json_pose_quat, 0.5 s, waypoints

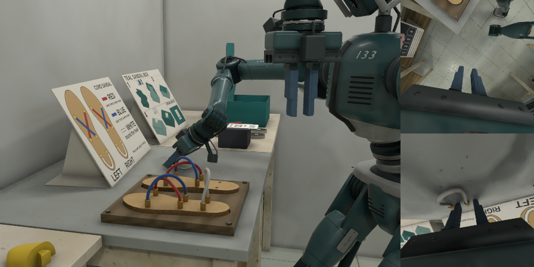R 494 -332 19, 50 -49 -71, 69 72 -1, 28. L 416 278 275, -1 1 -100, -99 11 1, 18. Base. Camera 757 845 375, -28 -93 -21, -96 29 0
{"right": {"position": [0.494, -0.332, 0.019], "rotation": [0.352, 0.342, 0.859, -0.146], "gripper": 0.028}, "left": {"position": [0.416, 0.278, 0.275], "rotation": [0.002, -0.669, 0.743, 0.007], "gripper": 0.018}, "base": [0.000, 0.000, 0.000]}

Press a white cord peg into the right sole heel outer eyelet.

{"right": {"position": [0.497, -0.335, 0.012], "rotation": [0.354, 0.340, 0.859, -0.145], "gripper": 0.001}}
